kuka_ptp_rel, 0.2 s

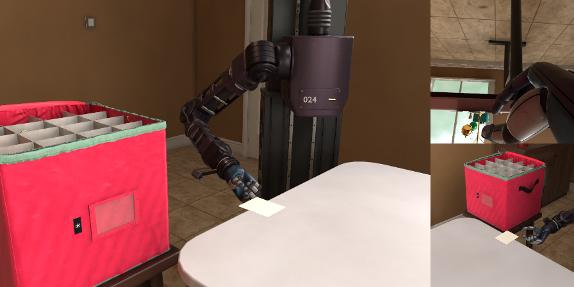R joints -46 39 9 130 -93 14 -23, 350 -224 747, 95 15 26, 13 58 -81, 11, tips 13 13 105, 17 38 100, 5 37 62, -9 34 55, -18 33 50. Torso joints 525. Camera 1183 -312 1110, -96 1 -28, 1 100 0

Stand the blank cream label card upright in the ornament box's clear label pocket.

PTP_REL {A1 3.16, A2 -5.99, A3 1.23, A4 -0.16, A5 -12.80, A6 5.34, A7 3.27}
GRIP(11.3)
SET_torso({t1 0.8})
